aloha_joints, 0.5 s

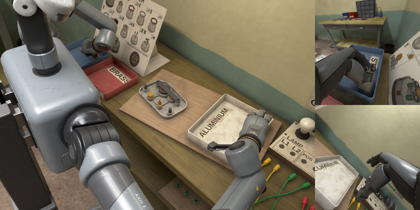R joints -16 85 -2 113 -57 10 128, 540 -288 196, 49 19 -85, 73 45 52, 96, tips 17 -13 122, 29 106 123, 6 107 125, -18 107 121. L joints 76 96 -113 107 -125 81 7, 377 551 40, 36 39 -85, 73 -68 -1, 17, tips 16 -29 124, 25 -62 125, 6 -63 125, -14 -43 56. Torso joints 766. Camera -60 -655 969, 39 58 -72, 84 -54 2
[1.321, 1.669, -1.975, 1.860, -2.176, 1.419, 0.122, 0.18, 0.016, -0.029, 0.124, 0.025, -0.062, 0.125, 0.006, -0.063, 0.125, -0.014, -0.043, 0.056, -0.286, 1.486, -0.032, 1.977, -0.988, 0.181, 2.240, 1.00, 0.017, -0.013, 0.122, 0.029, 0.106, 0.123, 0.006, 0.107, 0.125, -0.018, 0.107, 0.121, 0.766]

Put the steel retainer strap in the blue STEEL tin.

[1.331, 1.687, -1.969, 1.873, -2.174, 1.431, 0.110, 0.26, 0.016, -0.026, 0.124, 0.026, -0.067, 0.125, 0.006, -0.067, 0.125, -0.013, -0.040, 0.066, -0.288, 1.485, -0.030, 1.978, -0.988, 0.181, 2.239, 1.00, 0.017, -0.013, 0.122, 0.029, 0.106, 0.124, 0.006, 0.107, 0.125, -0.018, 0.107, 0.121, 0.766]
